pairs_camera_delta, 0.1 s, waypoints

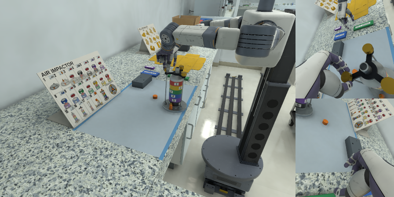R 168 -243 1346, 0 87 49, -82 28 -50, 37, tips 15 11 125, 15 82 125, 6 44 74, -10 40 66, -21 39 60. L 100 -153 953, 0 87 49, 11 49 -87, 19, tips 16 -31 124, 23 -65 125, 6 -65 125, -10 -43 56, -22 -42 51. Base. Camera 567, 0 -87 -49

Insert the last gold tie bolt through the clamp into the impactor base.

R: position x=+0 y=+0 z=+0 rotation rx=+0.0 ry=-0.2 rz=-0.1 grip=-1 thumb thumb_x=+0 thumb_y=+0 thumb_z=+0 index index_x=+0 index_y=+0 index_z=+0 middle middle_x=+0 middle_y=+0 middle_z=+0 ring ring_x=+0 ring_y=+0 ring_z=+0 little little_x=-1 little_y=+0 little_z=+0 | L: position x=+0 y=+0 z=+0 rotation rx=+0.3 ry=+32.6 rz=+18.5 grip=-14 thumb thumb_x=+1 thumb_y=-25 thumb_z=-9 index index_x=-2 index_y=+13 index_z=-4 middle middle_x=-1 middle_y=+13 middle_z=-6 ring ring_x=+0 ring_y=+0 ring_z=+0 little little_x=+1 little_y=+0 little_z=+0 | base forward=+0 left=+0 turn_left=+0.0
